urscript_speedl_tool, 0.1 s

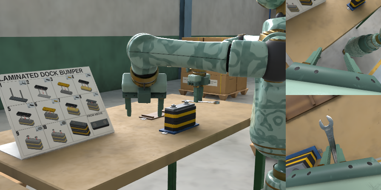R 261 308 1625, -3 100 4, 75 -1 66, 18. L 4 210 933, 0 82 57, 100 1 -2, 72. Base. Camera 403, 0 17 98, 100 0 0

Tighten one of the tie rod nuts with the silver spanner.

speedl(in_tool([-0.065, -0.054, -0.056, 0.16, 0.04, -1.29]), a=5) # right
rq_move(255) # right
speedl(in_tool([0.000, 0.000, 0.000, 0.00, 0.00, 0.00]), a=5) # left
rq_move(87) # left
set_base([0.000, 0.000, 0.00])
